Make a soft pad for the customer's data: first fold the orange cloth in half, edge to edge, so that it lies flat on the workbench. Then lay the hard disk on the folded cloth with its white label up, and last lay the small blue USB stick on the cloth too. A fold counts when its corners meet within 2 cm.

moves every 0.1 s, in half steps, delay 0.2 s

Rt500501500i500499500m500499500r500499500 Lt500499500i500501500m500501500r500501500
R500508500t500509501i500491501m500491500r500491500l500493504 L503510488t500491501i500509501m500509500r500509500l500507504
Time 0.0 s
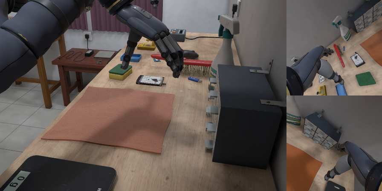C528 R501557384500600500597500475096t515488623i521606624m504606625r487607622l472604602e430546335 L497542503500600500403500525096t515512623i521394624m504394625r487393622l472396602e435546556

R500520498t500512501i500487501m500488500r500488500l500491505 L511526471t500488501i500513501m500512500r500512500l500509505
R502536496t500515501i500487501m500488500r500488500l501491504 L520542452t500485501i500513501m500512500r500512500l501509504
R502546496t500513500i500488500m500488500r500488500l501490504 L526554438t500487500i500512500m500512500r500512500l501510504
R502550496t500512500i500489500m500488500r500488500l500492502 L528562430t500488500i500511500m500512500r500512500l500508502
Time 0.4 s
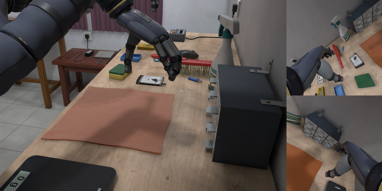C528 R501560383500600500597500475082t515498624i521594625m504596625r488596622l472597606e429547335 L498546499500600500403500525081t515502624i521406625m504404625r487404622l472403606e436548554

R502550496500498500500t500513500i500490500m500488500r500488500l500486501 L526564430500498500500t500487500i500510500m500512500r500512500l500514501
R502550496t500511500i500490500m500488500r500488500l500488500 L526562430t500489500i500510500m500512500r500512500l500512500
R502550496t500506500i500497500m500499500r500495500l500495500 L526562430t500494500i500503500m500501500r500505500l500505500
R502552496t502522496i500488498m500495499r500496500l500497500 L528562430t501478496i500512498m500505499r500504500l500503500
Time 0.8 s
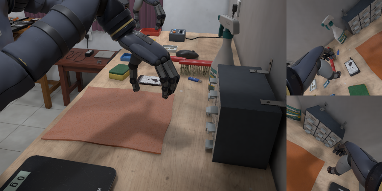C528 R502572383500600500597500476047t515516625i521578626m504579625r488579622l473579609e426554334 L505561482499600500403499524047t515483625i521422626m504421625r488421622l473421609e445558543

R502552496t500501500i500497500m500498500 L528562430t500499500i500503500m500502500
R500550496t501515496i500489498m500491499 L526564432t501485496i500511498m500509499
R500550498500498500500t499490501i500504500m500499500 L526568434500498498500t499510501i500496500m500501500
R500550498e486518495 L524570438
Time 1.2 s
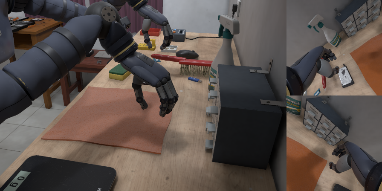C528 R502583382500600500597500476029t516528623i521570625m504574625r488575622l472577609e423560333 L512575467499600500403499524029t515472623i521430625m504426625r488425622l472423609e450565532

R502550496i500506501e488514495 L521572442i500494501
R502548496t500496501 L521572448t500504501
R500542498 L516566455
R500532500 L513554467
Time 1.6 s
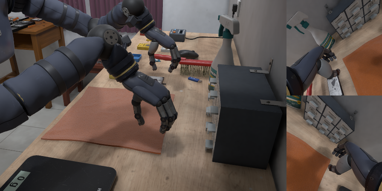C528 R503595381499600500597501477040t515519624i521574625m504575625r488575622l472577609e421564333 L517591454500600500403499523040t514481624i521426625m504426625r488425622l473423609e451573522

R500526500 L508542477
R500516502500498498500 L505526486
hold
R498500500500500500500 L500500500
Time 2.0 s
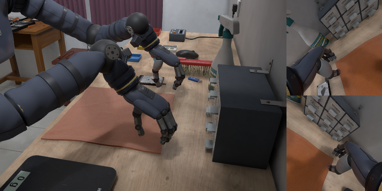C528 R503600381500600500597500477040t515519625i521574625m504575625r488575622l472577609e420566333 L519600449500600500403500523040t515481625i521426625m504426625r488425622l473423609e451576518

hold
hold
R500508500 L500510500
R500524500500502500500 L502526500
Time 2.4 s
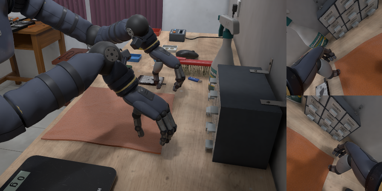C528 R503600381500600500597500478040t515519625i521574625m504575625r488575622l472577609e419566333 L519600449500600500403500523040t515481625i521426625m504426625r488425622l473423609e451577517

R500534502 L500532500
R500530502 L500530500
R498524500 L500524500
R500518500 L500518500
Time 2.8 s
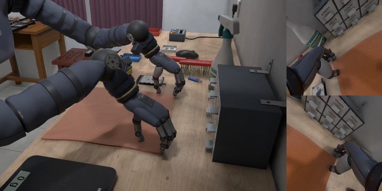C528 R503606381500600500597500477040t515519625i521574625m504575625r488575622l472577609e419568334 L520606449500600500403500523040t515481625i521426625m504426625r488425622l473423609e450578517

R500510498 L500512500500498500500
Lm500500501
Rm500500501 Lt501500500m500500501
hold
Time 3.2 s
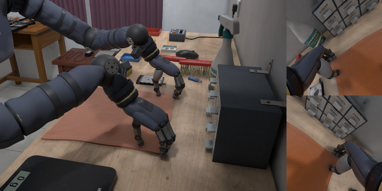C528 R503608381501600500597500477040t515519624i521574625m504575625r488575622l472577609e418570334 L520608448501600500403501522040t514481624i521426625m504426625r488425622l473423609e449579517

Rt500501500r500499500l500499500 Lt502498500m500500501r500501500l500501500
Rt500505500i500495500m500495500r500495500l500495500 Lt501495500i500504500m500505500r500505500l500505500
Rr500495500 L500510500r500505500
Rt500505500i500495500m500495500r500495500l500495500 Lt501495500i500505500m500505500r500505500l500505500
Rt500505500i500495500m500495500r500495500l500495500 Lt501495500i500504500m500505500r500505500l500505500
Rt500506500i500495500m500495500r500495500l500495500 L500508500t501495500i500504500m500504500r500505500l500505500
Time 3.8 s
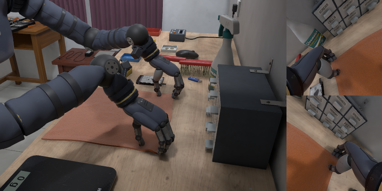C528 R503608381500600500597500477034t515521625i521570625m504570625r488570622l472572609e418570334 L520608448501600500403501522034t514479624i521429625m504430625r488430622l472428609e449579517

Rt500506500i500495500m500495500r500495500l500495500 Lt501494500i500505500m500504500r500505500l500505500
Rt500507499i500495500m500495500r500495500l500495500 Lt501494500i500505500m500504500r500505500l500505500
Rt500507499i500495500m500495500r500495500l500495500 Lt501494499i500505500m500504500r500505500l500505500
Rt500507499i500495500m500495500r500494500l500495500 Lt500493499i500505500m500504500r500505500l500505500
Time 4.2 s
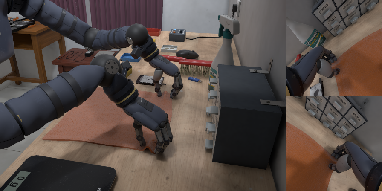C528 R503608381500600500597500477023t515526625i521563625m504563625r488563622l472565609e418570334 L519607448500600500403500522024t515475625i521436625m504436625r488437622l472435609e449579517

Rt500505500i500495500m500496500r500494500l500495500 Lt500494500i500505500m500504501r500505500l500505500
Rt500505500i500495500m500496500r500494500l500495500 L502508502i500505500m500504500r500505500l500505500
Rt500505500i500494500m500496500r500494500l500495500 Lt500495500i500505500m500504500r500505500l500505500
Rt500506500i500494500m500496501r500494500l501495500 Lt500493500i500506500m500505500r500506500l501505500
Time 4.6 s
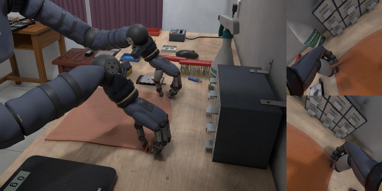C528 R503608381500600500597500477013t515530625i521558626m504558625r488557622l472559609e418570334 L519607448500600500403500522014t515470625i521441626m504441625r488442622l472441609e449579517

Rt500506500i500494500m500496501r500494500l501495500 Li500506500r500506500l501505500
Rt500507500i500493499m500495500r500495499l500495500 Lt500493499i500506499m500504500r500506500l500505500
Rt500503499i500493498m500494499l500495500 Lt500498499i500508498m500505500r500505500l500505500
Rm500494499l500497500 Li500506498m500505500l500503500
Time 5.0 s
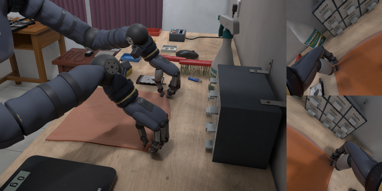C528 R503608381500600500597500477005t515533625i521553626m504553626r487549622l473553609e418570334 L519607448500600500403501522007t515467625i521445626m504445625r487449622l473447609e449579517

R500508498t502518495i499491497m500497498 Li499503499m500506500
Rt504536485i497483492m501493495 Lt501494499i499503499m500501499
Rt507550471i496474486m501489492 Lt503474491i498513495m500505497
Rt508550468i495472484m501487492 Lt506458480i498523489m501509494
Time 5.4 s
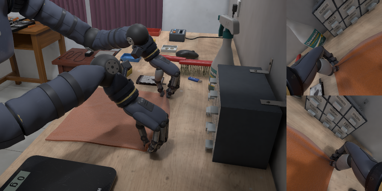C528 R503608381500600500597500477001t515534625i522550626m504550625r487547621l472549609e418570334 L520607448501600500403501522005t514469625i521448626m504450626r487453622l472451609e449579517

Lt508451470i498529484m501513492
Li498529484
Rt508548469
Lm500514492
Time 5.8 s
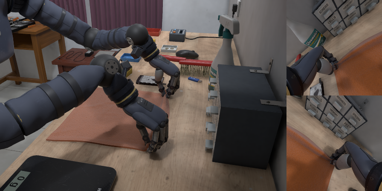C528 R503608382500600500597500477000t515538625i522551626m504551625r487547621l472549609e418570334 L519607448501600500403501522000t514462624i521448626m505449625r487453622l472451609e449579517

hold
Lt508455471m501515492
Li497530484
hold
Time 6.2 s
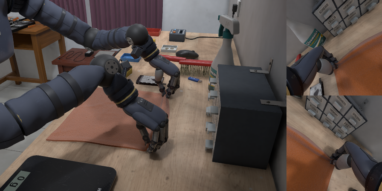C528 R503608382500600500597500477000t515538624i522551626m504551625r487547621l472549609e418570334 L519607448501600500403501522000t514462624i521448626m502449625r487453622l472451609e449579517

Lt508454471
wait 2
R506494497 L504496500
R510480497 L510482499
R514466495 L516466497
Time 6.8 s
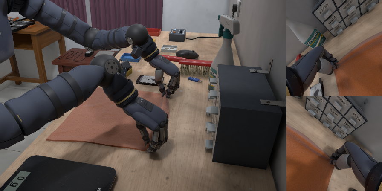C528 R503608382500600500597500477000t515538624i522551626m504551625r487547621l472549609e418570334 L519607448501600500403501522000t514462624i521448626m502450625r487453622l472451609e449579517

R516454495 L518456496
R521452494 L520454496m503515492
R525456494 L523456494
R525462494 L525462494
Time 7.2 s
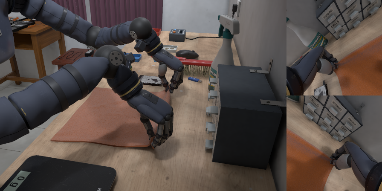C528 R505601381500600500597500477000t515538624i522551626m504551625r487547621l472549609e420567334 L523601448500600500402500522000t514462624i521448626m502449625r487453622l472451609e452577515

R520470496 L520470496
R512482497 L510484497
hold
L500500500
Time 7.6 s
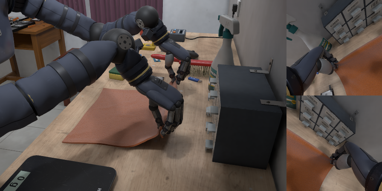C528 R511592379500600500597500477000t515538624i522551626m504551625r487547621l472549609e425562337 L528592447500600500402500522000t515462624i521448626m504450626r487453622l472451609e457572511

hold
hold
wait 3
R482496502500500498500 L484494505500500498500
R463490507498500496500 L463490509498500496500
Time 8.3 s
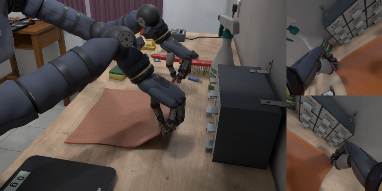C528 R511592379500600500597500477000t515538624i522551626m504551625r487547621l472549609e425562336 L528592447500600500403500522000t515462624i521448626m504450626r487453622l472451609e457572511

R447486511499500494500e478504474 L447486511499500494500
R436484514499500494500 L434482514499500494500
R428482516499500494500 L426482516499502494500
R422484517499500494500 L422484519499502492500
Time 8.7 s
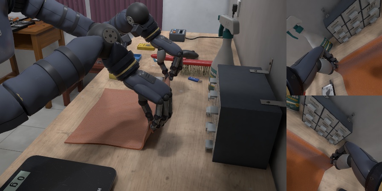C528 R501589382505600499597495477000t515538624i522551626m504551625r487547621l472549609e420563331 L517589449505600499403505522000t515461624i521448626m504449626r487453622l472451609e452574518

R418492517497500492500 L420490519497500492500e468506547
R418500519497500492500 L418498519497500494500e464506549
R420512519499500494500 L418510519499500494500e460510545
R424522517499500494500 L422522517499500494500e454512542
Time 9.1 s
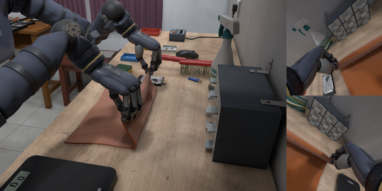C528 R483587385511599497597488477000t515538624i522551626m504551625r487547621l472549609e413567326 L500587453511599497403512523000t515461624i521448626m504449626r487454622l472451609e445576528

R426534516499500494500t508548469i496470483m502485492 L424534515499500494500e450512542
R431540514499500494500 L430540516499500492500
R443542513497500494500 L443542513499500492500
R457540510497500494500i496470483 L455540510499502494500
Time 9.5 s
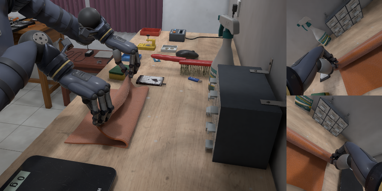C528 R469593388516599497596483477000t515538624i521551626m503551625r487547621l472549609e407571324 L486593456516599496404517522000t515461624i521448626m504449626r487454622l472451609e437578535

R471534508498500496500 L469536507498502496500
R480526504498498496500t508548469 L480528504500500496500
R490514501 L490514501
hold
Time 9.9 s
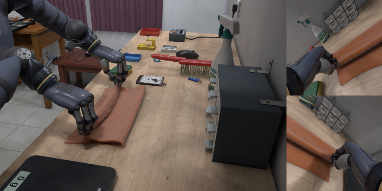C528 R461600390521598495595479477000t515538624i522551626m503550625r487547621l472549609e401576324 L477601458521598495405522523000t515461624i521448626m504449626r487454622l472451609e426580542

R500502500 L500500500
hold
hold
hold
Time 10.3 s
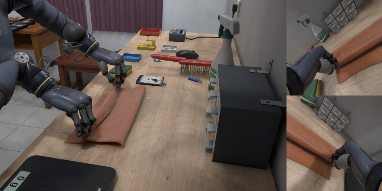C528 R460602390522598495595478478000t515539624i522551626m503550625r487547621l472549609e399577323 L476602458522597495405522523000t515461624i521448626m504449626r487454622l472451609e425581543

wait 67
R500498500t507546472i496472484m502487492r500501501l500501500 L500498500t507457474i497528485m502513492r500498500l499498500
R500496500502500502500t503525488i498490495m501502498r499512503l497512503e506492499 L500496500500500502500t503479493i499506498m500494500r498481504l495485503
R494492501503500508500t500488501i500519501m500521501r499528503l497530502 L494494501501500510500t500523504i500469503m499464503r497460504l496461500
R486490503505500514500t500465501i500538500m499532501r498536500l501531500 L486492505503500516500t500548500i500451498m500452500r498451499l501453494
R480482504504500518500t501461500i500534498m500529500r501524498l504521498 L479482506504500518500t500554498i499454496m502463499r501467497
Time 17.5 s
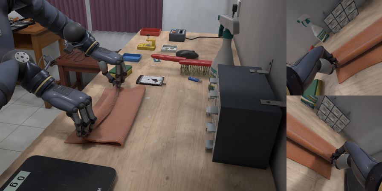C528 R460601390521598495595479478000t515539624i522553626m505552625r487551623l471552610e400577323 L476601458521598495405522523000t515461624i521447627m501448626r487448623l470446611e425581543

R475472506506500523500t500475499m500519499r502511498l502514497 L475472506506500521500t500531495i499476495m503479496r503485497l503485494
R477458506506500521500t500493499i500505499r502507498l501508498 L480458504504500520500t500509498i500493498r502492498l502494497
R484446503503500514500e534476507 L486448505505504516500
R494442495501500508500t500501500l500503499e537454495 L503450510503516508500m500499500
